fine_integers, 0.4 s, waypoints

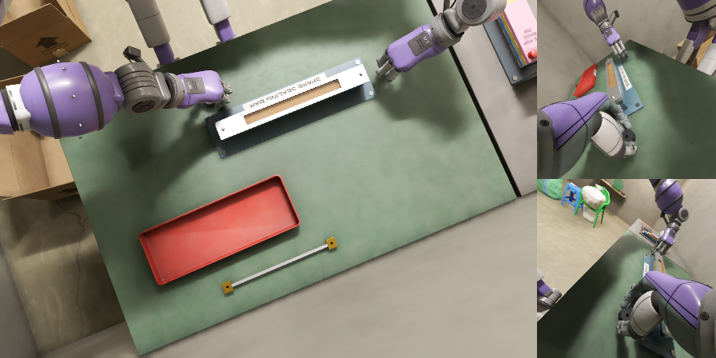R 352 -18 25, 0 0 -100, 9 100 0, 24, tips 15 27 124, 21 65 125, 4 67 125, -13 61 122. L 440 390 25, 0 0 -100, -9 100 0, 24, tips 16 -27 124, 21 -66 125, 3 -67 125, -12 -61 122. Base. Camera 649 -2 933, -8 4 -100, 38 92 1
35208,-1801,2490,-1356,-31375,12,2358,1496,2726,12398,2141,6467,12537,438,6702,12508,-1257,6090,12203,44012,39030,2490,1368,-31383,4,2414,1563,-2717,12431,2096,-6575,12518,343,-6688,12493,-1244,-6125,12184,0,0,0

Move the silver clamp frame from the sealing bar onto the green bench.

35162,-1806,6402,-1346,-31376,11,3880,1495,2008,12397,2143,7394,12535,437,7419,12507,-1257,7455,12203,44043,39012,6434,1379,-31387,8,3925,1560,-1986,12430,2097,-7361,12518,342,-7433,12486,-1244,-7475,12184,-6,12,0
